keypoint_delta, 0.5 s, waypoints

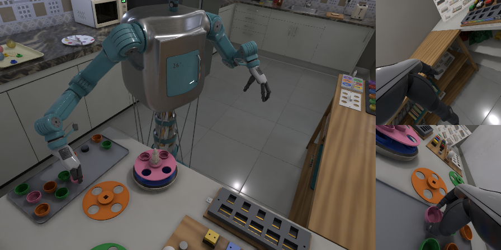R -374 743 588, 0 100 0, 68 0 -74, 24, tips 15 19 124, 15 73 125, 6 44 71. L 385 579 1030, 0 100 0, -69 0 73, 96, tips 15 12 123, 21 -106 124, 4 -106 125. Base. Camera 1632, 5 61 79, 100 -8 0

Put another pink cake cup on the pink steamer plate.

R603464509510501489490501512t501512498i501488498m500500495 L500500500 B500500500
